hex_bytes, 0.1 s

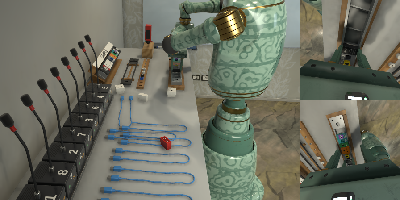R 216 503 1722, 0 100 -1, 100 0 -7, 63. L 168 616 1585, 0 100 3, -100 -1 7, 44. Base. Camera 1474, 1 47 88, 100 -1 0

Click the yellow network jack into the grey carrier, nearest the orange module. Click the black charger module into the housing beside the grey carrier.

8008008008008008006DF800800800800800800B16800800800
